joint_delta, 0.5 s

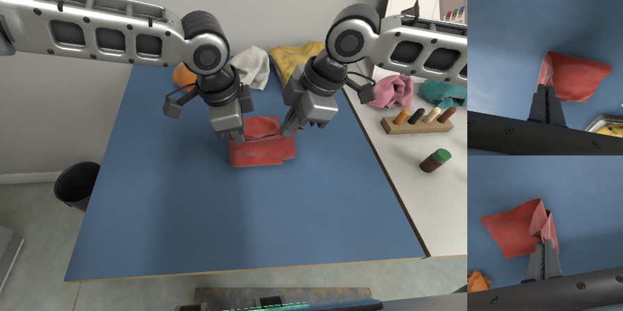R joints 77 50 -84 110 86 -76 -30, 424 -147 181, 4 24 -97, -100 1 -4, 2. L joints 97 14 -108 97 95 -58 -10, 415 -43 181, 4 -25 -97, 100 -1 5, 3. Torso joints 442. Base. Head -5 55. Camera 112 -7 544, 57 -5 -82, -9 -100 0

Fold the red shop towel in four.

R482433495347509511415501 L447466502351536492377499 T503
